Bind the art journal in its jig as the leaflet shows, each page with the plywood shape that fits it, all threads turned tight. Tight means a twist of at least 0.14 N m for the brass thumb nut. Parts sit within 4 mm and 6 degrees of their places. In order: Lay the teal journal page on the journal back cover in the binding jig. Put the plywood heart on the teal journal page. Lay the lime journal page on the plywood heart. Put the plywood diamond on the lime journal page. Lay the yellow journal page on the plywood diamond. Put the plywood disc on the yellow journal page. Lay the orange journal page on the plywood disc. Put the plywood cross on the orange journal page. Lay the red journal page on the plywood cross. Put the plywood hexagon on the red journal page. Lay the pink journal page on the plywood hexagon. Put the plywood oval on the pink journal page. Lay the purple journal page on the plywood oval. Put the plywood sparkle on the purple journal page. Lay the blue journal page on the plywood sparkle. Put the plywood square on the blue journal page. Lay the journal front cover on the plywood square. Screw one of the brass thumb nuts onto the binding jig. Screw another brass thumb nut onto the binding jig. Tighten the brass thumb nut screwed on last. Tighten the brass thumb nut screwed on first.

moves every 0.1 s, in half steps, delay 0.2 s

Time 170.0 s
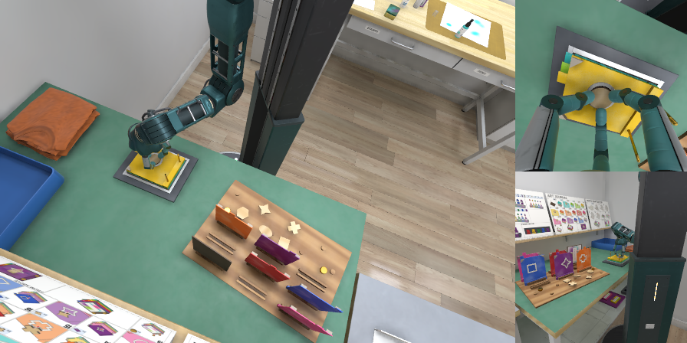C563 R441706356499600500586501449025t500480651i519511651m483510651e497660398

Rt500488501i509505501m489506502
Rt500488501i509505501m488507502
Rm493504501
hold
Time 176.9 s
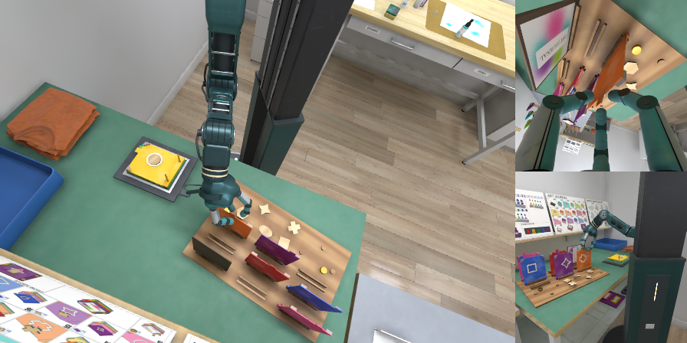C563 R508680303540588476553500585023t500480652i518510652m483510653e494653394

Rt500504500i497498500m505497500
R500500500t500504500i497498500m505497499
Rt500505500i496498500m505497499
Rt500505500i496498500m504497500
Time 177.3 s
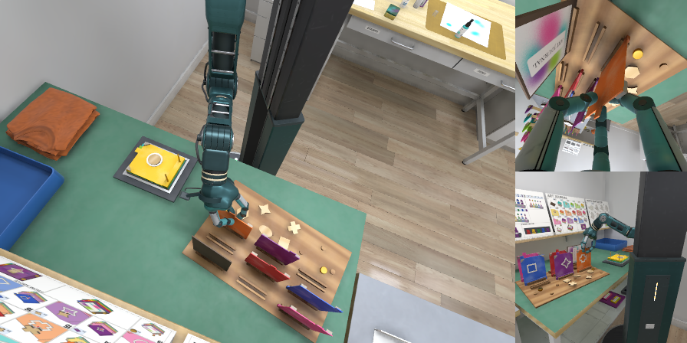C563 R508683303540588476553500585012t500486652i514508652m489506653e494653394

Rt500505500i496498500m504498500
Rt500499500i496498500m504497500
Ri496498500m505497499
Ri496498500
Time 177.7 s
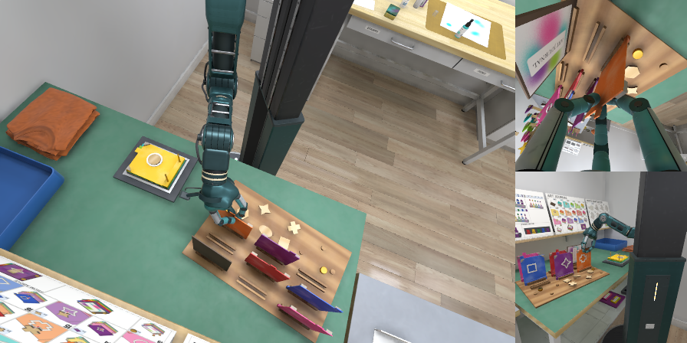C563 R508683303540588475553500585005t500489653i510506652m492505653e494653394

Ri496498500
Rt500506498i494497497m507496496
R500498500t500516492i482490487m520489486
R500492500t500524485i472484475m530483474
R500482500t500526482i469482471m533481469
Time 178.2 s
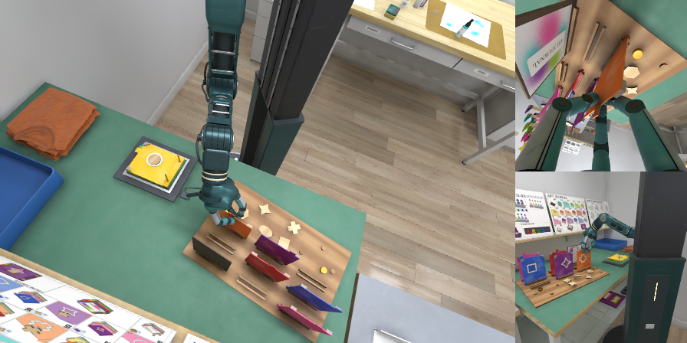C563 R508683303540588476553500585001t500489653i507504653m494503653e494653394

R500478500i470483473
R500480500m532481470
R500486500t500525484
hold
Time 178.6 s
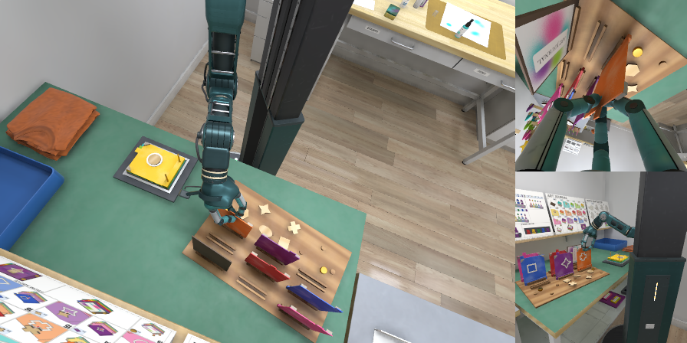C563 R508679303540588475553500585000t500491651i505503651m495503652e494653393

hold
hold
R500484500501500498500
R495470503502502494500
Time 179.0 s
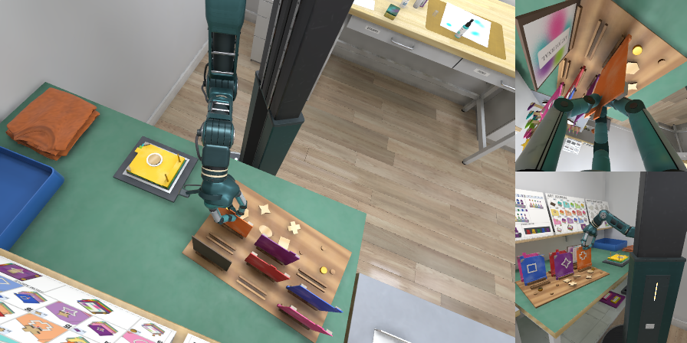C563 R508678303540588476553500585000t500491651i505503651m495503652e494653393

R483468507507508485500
R469480514511514476500
R455486518513518471500
R447490522514518469500
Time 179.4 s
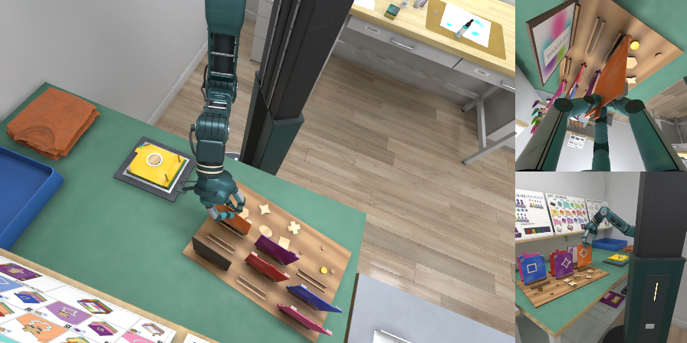C563 R505673304547585477557491582000t500491651i505503651m495503652e493653390

R441494528514518469500
R438500532514518469500
R435506535514518469500
R433508534514518467500
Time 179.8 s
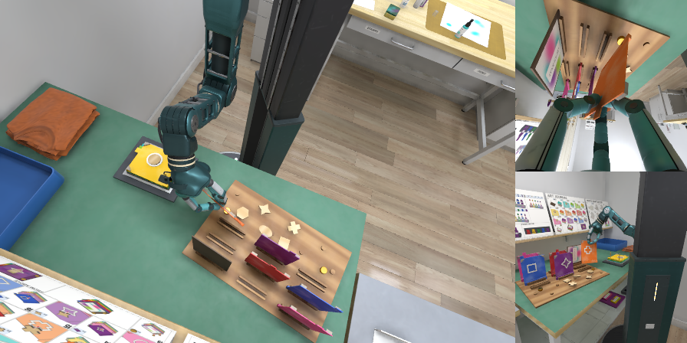C563 R494671310562575477562470572000t500491651i505503651m495503652e492653390

R433510536512520466500
R432512538512520468500
R434512539512520468500
R432512538514520469500
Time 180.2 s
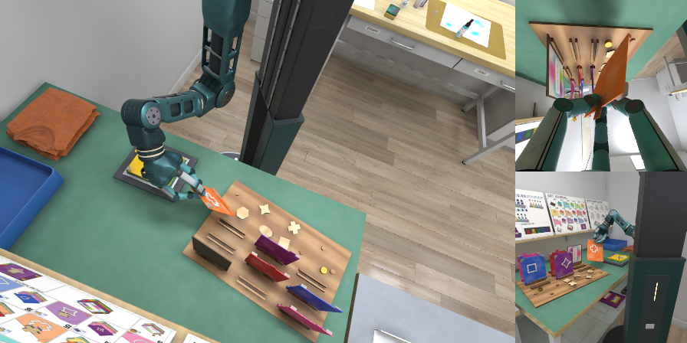C563 R480673317575560473562449560000t500491651i505503651m495503652e489653389

R432512540514520469500
R433514542512520468500
R435514543511520470500
R435512543511520470500
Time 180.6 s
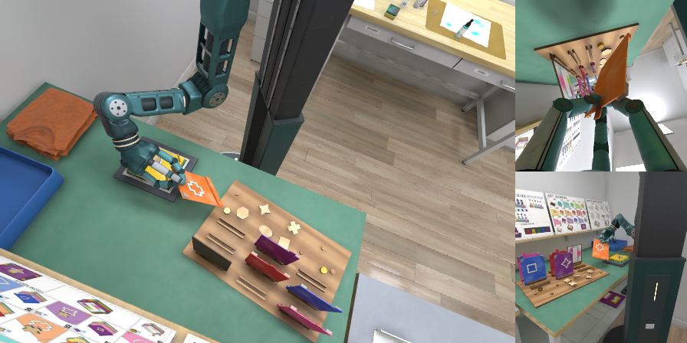C563 R466675325583544465556431546000t500491651i505503651m495503652e483652387

R437512544511520470500
R437514544512520468500
R437516544511522470500
R439514544513522471500
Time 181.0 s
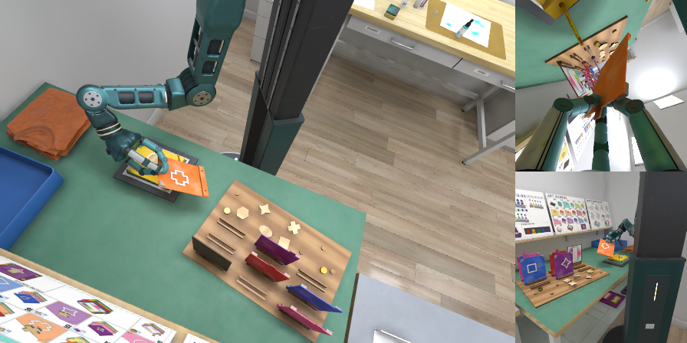C563 R453677334585527455544416533000t500491651i505503651m495503652e474651387

R439514549513522471500
R442516554515524471500
R445520557514524473500
R449524558516526476500
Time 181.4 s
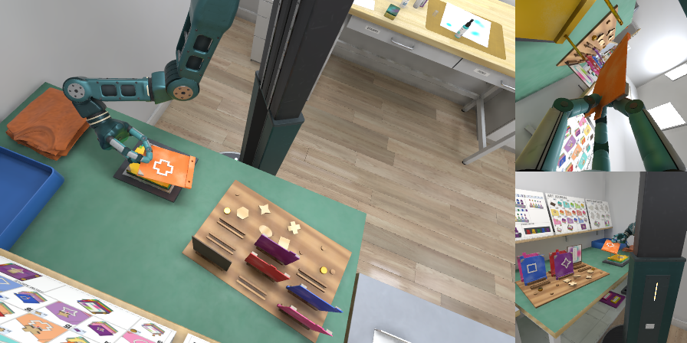C563 R440680344581513443529406519000t500491651i505503651m495503652e464647390

R454532555517526478500
R464538552517526480500
R475538541515522484500
R483532528514518489500t500525483
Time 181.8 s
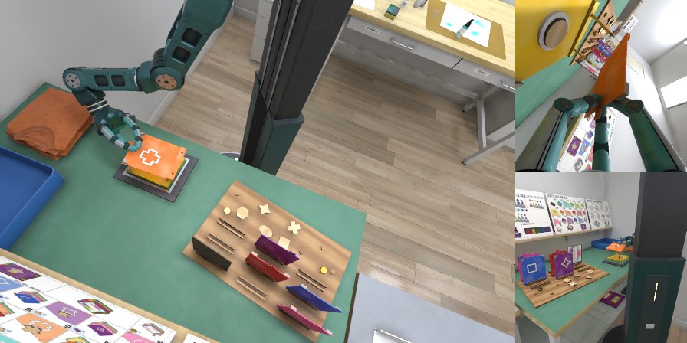C563 R431686355571507429514401504000t500491651i505503651m495503652e455644395

R491522516508510494500
R496510507505506497500
hold
hold
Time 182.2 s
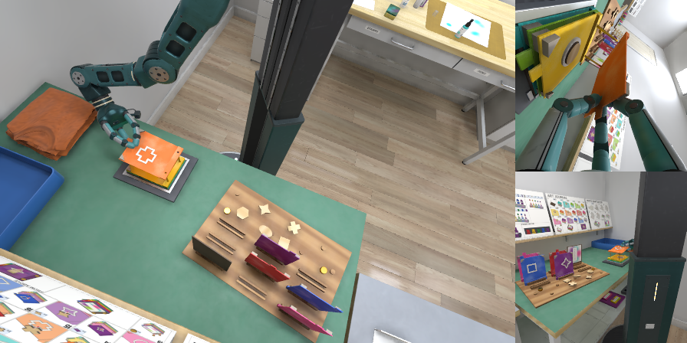C563 R428691359564507424508400497000t500491651i505503651m495503652e453643398

R500500500
hold
hold
R500506500493498496500
R500512500488498492500
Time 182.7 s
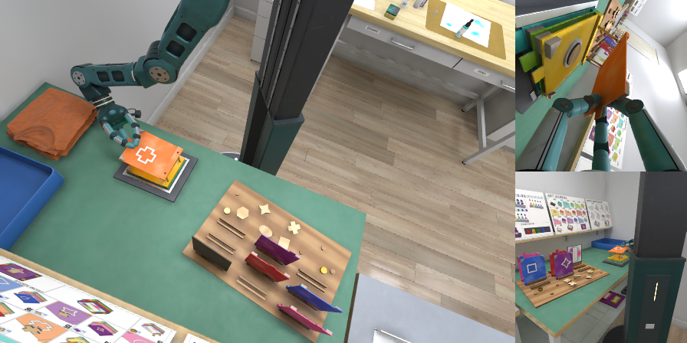C563 R428691359564508424508400496000t500491651i505503651m495503652e453643398

R498514501490500493500
R498514501496500499500
R500516500
R502516499501500502500
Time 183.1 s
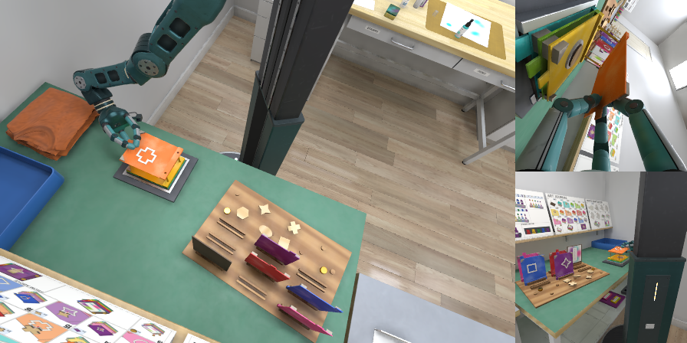C563 R428693359565501424504400503000t500491651i505503651m495503652e446638399

hold
R500504500
hold
hold
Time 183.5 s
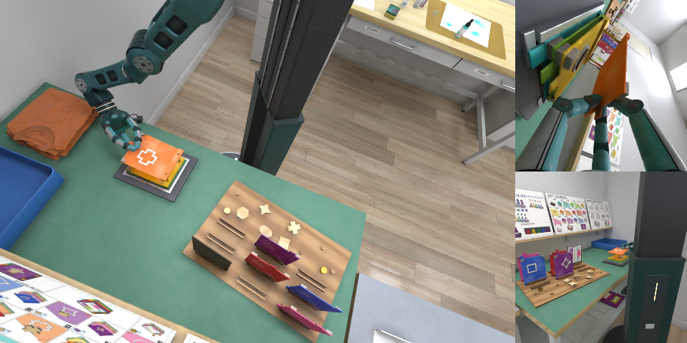C563 R428696359565502424505400502000t500491651i505503651m495503652e444637399

hold
R501498498511500505500t500513493i484490489m518490488
R499496498522498511500t500499500i499500500m501500500
R504498495529498515500i501500500m499500500
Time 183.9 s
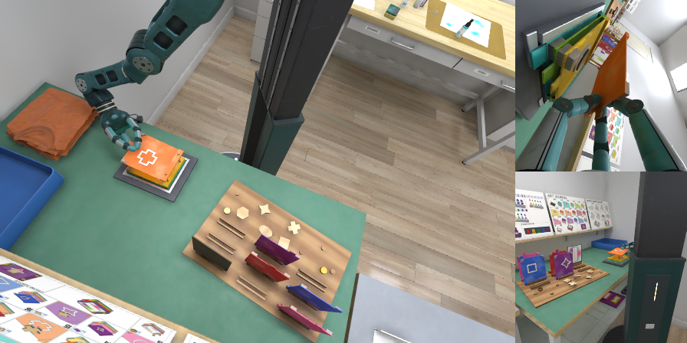C563 R428696359565504424507400500000t500490652i506503651m495503652e446639398

R502500494529498515500t500499499i501501499m499501499
R504508495528500519500t500499499i501501499m499501499
R504514495525500520500t500498499i502501499m498501499
R506518493525500522500t500492500i508504500m491505500
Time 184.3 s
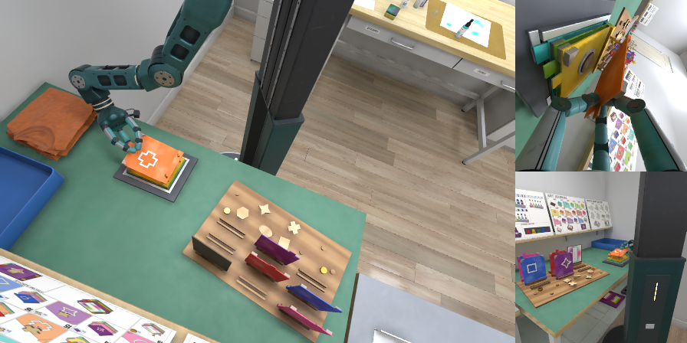C563 R428697359563528428518404479004t500487652i508505652m493504652e458645395

R506516493527500523500t500489501i509505501m489506500
R506516493527500523500t500492501i508505501
R501514498525500522500
R488510511521500521500
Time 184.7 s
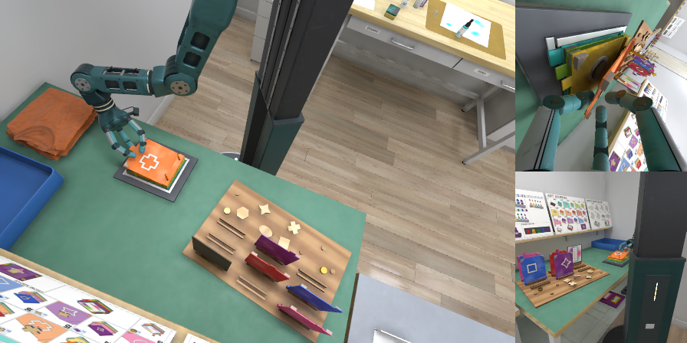C563 R429701358557551435533414462024t500477652i516509652m483510652e468649392

R477502527520500518500
R474498532517500513500
R475498526512500510500
R483498516507500506500
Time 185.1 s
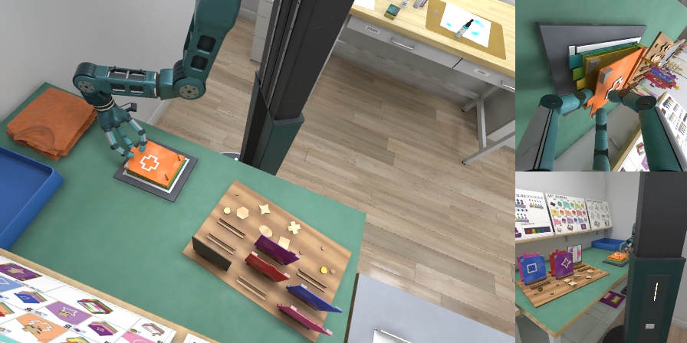C563 R425702362549566444544425450028t500476652i518510652m482511652e470650392

R491498508503500503500
Rt500501500
Rt500503500
hold
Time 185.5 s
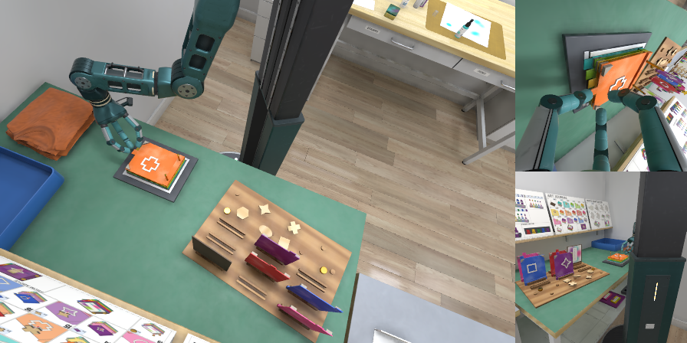C563 R423702364547570446546428448027t500477652i518510652m482511652e470650392

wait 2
R494486486500508500500t500497500i503502500m497502500
R491470466499516498500t500491500i508505500m493504500
R493456441499526496500t500491500i508505500m492505500
R501450421497532495500
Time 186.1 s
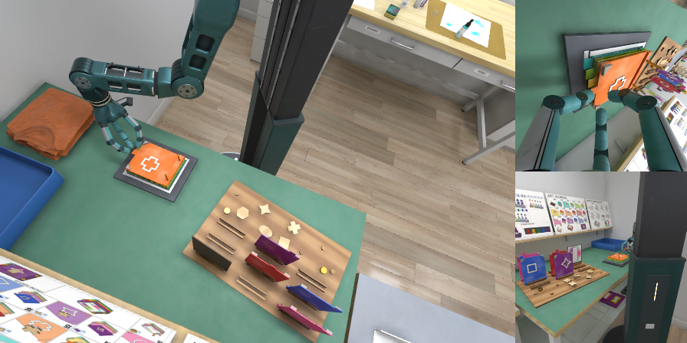C563 R422700362545570444544428446029t500477652i520511652m480512652e469650391

R519456408495534494500
R540468403496534493500t500499500
R554480405496534493500
R563486410496532493500
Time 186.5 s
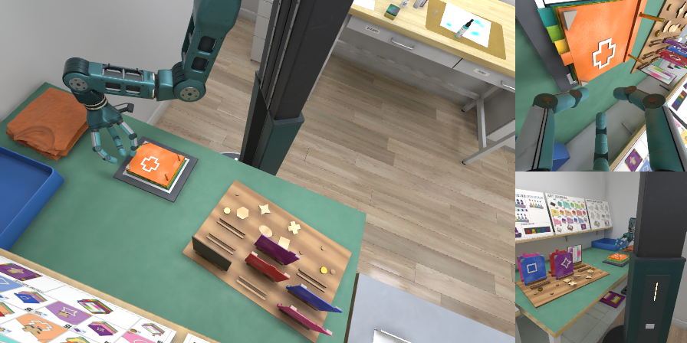C563 R424691346534567434528426439045t500469652i527515652m473516652e473650388

R573488416497530491500
R579490419498530491500
R585492427499532489500
R591492433501532490500
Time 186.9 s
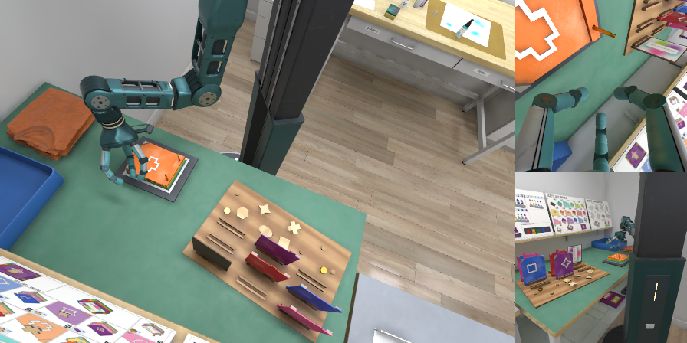C563 R437688327522565427510424436046t500469652i527515652m473516652e484652388

R598496446505530489500
R603502456508530488500
R610508468510530486500
R611510479510528486500
